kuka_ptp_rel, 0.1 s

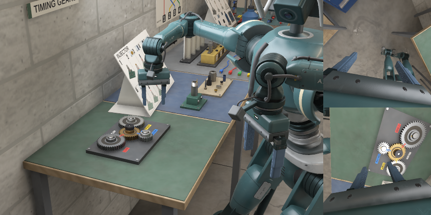R joints 98 71 -99 120 -88 87 148, 382 -302 157, 0 0 -100, 99 -16 0, 57. L joints 0 112 17 124 117 -91 38, 317 345 287, 0 0 -100, 0 -100 0, 110. Torso joints 410. Base. Camera 767 1049 789, -27 -87 -42, -96 29 0

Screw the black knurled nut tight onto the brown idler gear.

R: PTP_REL {A1 0.25, A2 0.70, A3 0.46, A4 1.84, A5 0.34, A6 0.49, A7 -0.27}
